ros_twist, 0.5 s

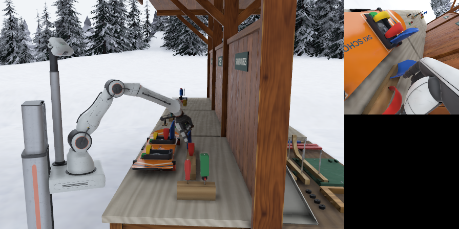R 774 194 148, 34 -15 -93, 36 93 -2, 94, tips 21 -12 176, 22 144 178, 9 62 105, -14 57 93, -30 55 85. Base. Camera 46 -1780 677, 30 94 -17, 95 -30 0

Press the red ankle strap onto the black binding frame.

twist: {linear: {x: 0.039, y: -0.021, z: -0.099}, angular: {x: -0.02, y: 0.01, z: 0.00}}
gripper: {position: 0.093}
thumb: {thumb_x: 0.000, thumb_y: 0.000, thumb_z: 0.000}
index: {index_x: 0.000, index_y: 0.000, index_z: 0.000}
middle: {middle_x: 0.000, middle_y: 0.000, middle_z: 0.000}
ring: {ring_x: 0.000, ring_y: 0.000, ring_z: 0.000}
little: {little_x: 0.000, little_y: 0.000, little_z: 0.000}
cmd_vel: {linear: {x: 0.000, y: 0.000}, angular: {z: 0.000}}
